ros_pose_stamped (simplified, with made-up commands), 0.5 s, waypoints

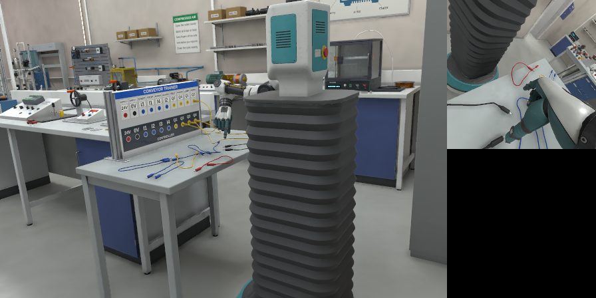R 480 -246 868, 3 2 -100, -41 91 0, 71, tips 15 -12 123, 16 105 124, 6 43 76, -10 41 66, -21 39 60. Base. Camera -586 1253 1256, 57 -78 -25, -82 -58 -6
pose: {position: {x: 0.4802, y: -0.2461, z: 0.8676}, orientation: {x: -0.212, y: 0.977, z: 0.005, w: 0.017}}
gripper: {position: 0.0712}
thumb: {thumb_x: 0.0148, thumb_y: -0.0121, thumb_z: 0.1230}
index: {index_x: 0.0157, index_y: 0.1054, index_z: 0.1238}
middle: {middle_x: 0.0061, middle_y: 0.0429, middle_z: 0.0760}
ring: {ring_x: -0.0098, ring_y: 0.0407, ring_z: 0.0657}
little: {little_x: -0.0211, little_y: 0.0390, little_z: 0.0596}
base: {forward: 0.0000, left: 0.0000, turn_left: 0.000}

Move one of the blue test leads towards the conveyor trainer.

pose: {position: {x: 0.4830, y: -0.2452, z: 0.8733}, orientation: {x: -0.166, y: 0.985, z: 0.020, w: 0.033}}
gripper: {position: 0.0468}
thumb: {thumb_x: 0.0149, thumb_y: 0.0041, thumb_z: 0.1229}
index: {index_x: 0.0156, index_y: 0.0829, index_z: 0.1141}
middle: {middle_x: 0.0058, middle_y: 0.0432, middle_z: 0.0745}
little: {little_x: -0.0208, little_y: 0.0389, little_z: 0.0597}
base: {forward: 0.0001, left: 0.0000, turn_left: 0.000}
